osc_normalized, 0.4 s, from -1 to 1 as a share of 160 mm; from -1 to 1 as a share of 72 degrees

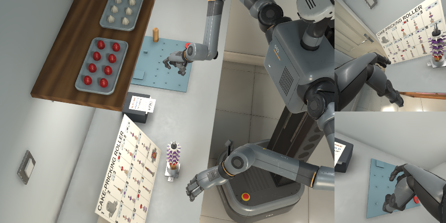R 444 -353 925, 0 1 -100, 54 -84 0, 25, tips 17 18 108, 26 74 109, 6 44 74, -13 40 66. L 530 301 1049, 1 0 -100, -100 0 -1, 96, tips 17 13 122, 29 -106 123, 6 -107 125, -18 -107 121. Base. Camera 841 835 2437, -16 -53 -83, -96 28 1

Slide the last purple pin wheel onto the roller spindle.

[-0.342, -0.479, -0.152, -0.005, -0.009, -0.071, 0.49, 0.000, 0.000, 0.000, 0.000, 0.000, 0.000, 0.000, 0.000, 0.000, 0.000, 0.000, 0.000, 0.000, 0.000, 0.000, 0.000, 0.000, 0.000, -1.00, 0.000, 0.000, 0.000, 0.000, 0.000, 0.000, 0.000, 0.000, 0.000, 0.000, 0.000, 0.000, 0.000, 0.000, 0.000]
